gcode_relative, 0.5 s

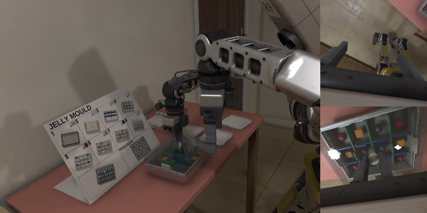R 469 -46 94, -3 3 -100, -28 -96 -2, 23. L 288 282 315, 0 0 -100, 0 -100 0, 110. Base. Camera 211 890 647, 29 -88 -38, -96 -28 -8

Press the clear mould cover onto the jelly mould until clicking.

T1 G91 G1 X-2.6 Y3.4 Z-4.9 A-0.5 B-0.2 C0.5 S0.0
